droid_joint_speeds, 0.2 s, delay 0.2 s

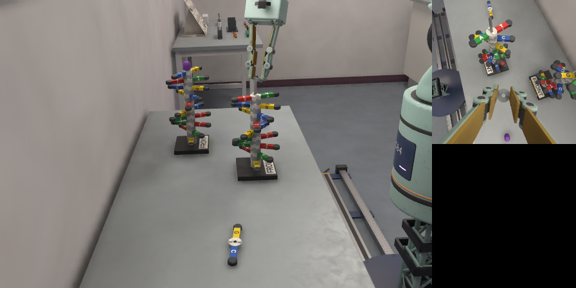R joints 38 25 128 36 36 48, 538 -243 269, 17 31 -93, 89 -45 1, 29. Torso joints 149. Camera 679 1141 645, 1 -91 -41, -100 1 -4

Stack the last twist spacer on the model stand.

[-0.37, -0.15, -0.04, -0.16, 0.22, 0.10, 0.89, 0.000]
